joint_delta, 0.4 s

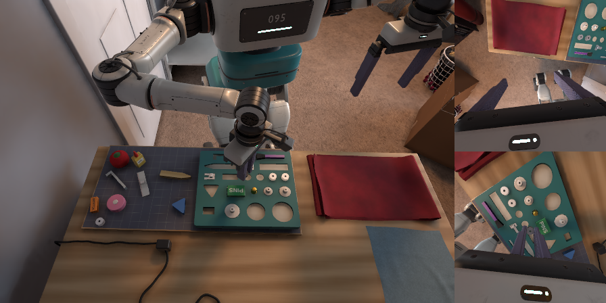R joints 92 38 -88 102 -88 93 25, 456 -161 81, -1 -1 -100, 63 -78 0, 19. L joints 123 49 -93 110 -62 103 -117, 380 213 248, 0 0 -100, 0 -100 0, 128. Torso joints 229. Camera 786 -287 702, -55 13 -83, 23 97 0

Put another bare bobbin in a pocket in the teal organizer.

R467422484473466466530494 L500500501500500500500500
